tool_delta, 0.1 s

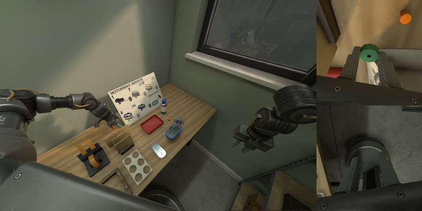R 372 486 206, 0 100 0, 83 0 -56, 31. L -288 659 449, 27 95 15, -47 0 88, 30. Base. Camera 727, 0 71 70, 100 0 0

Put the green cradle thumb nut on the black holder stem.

R500500500 L492516444495500486470 B500500500
